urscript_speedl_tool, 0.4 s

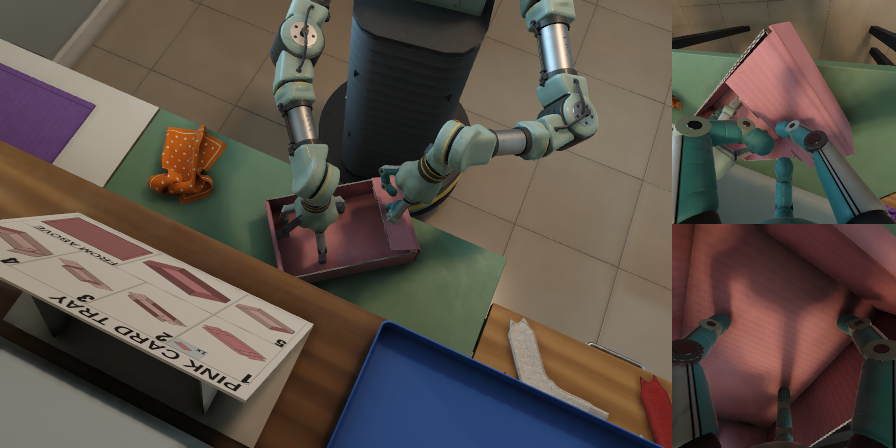R -9 1175 485, 0 100 0, -20 0 98, 129, tips 0 -73 147, 63 36 146, -63 36 147. L 150 1095 505, -40 91 -9, 91 40 8, 11, tips 0 -3 145, 16 -10 109, -16 -9 108. Base. Camera 1191, 3 92 39, 100 -3 0

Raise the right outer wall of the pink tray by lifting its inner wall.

speedl(in_tool([0.000, 0.000, 0.000, 0.00, 0.00, 0.00]), a=5) # right
rq_move(25) # right
set_thumb([0.000, 0.000, 0.000]) # right
set_index([0.000, 0.000, 0.000]) # right
set_middle([0.000, 0.000, 0.000]) # right
speedl(in_tool([0.014, 0.114, -0.095, 0.00, 0.00, 0.00]), a=5) # left
rq_move(236) # left
set_thumb([0.000, 0.005, 0.004]) # left
set_index([0.000, 0.000, 0.000]) # left
set_middle([0.000, 0.000, 0.000]) # left
set_base([0.000, 0.000, 0.000])
